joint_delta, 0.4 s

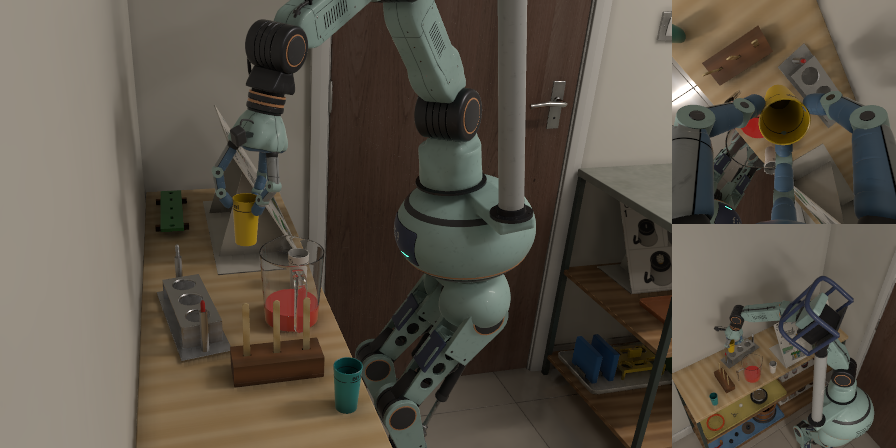R joints -40 24 81 -9 54 103, 470 372 278, 22 13 -97, 51 -86 0, 39, tips 0 -28 146, 24 14 146, -23 13 146. Torso joints 269. Base. Camera 576 1390 697, -22 -89 -41, -97 23 3

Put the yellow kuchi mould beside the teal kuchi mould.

R415578385488543520486t500508497i489494496m511494495 B500500500
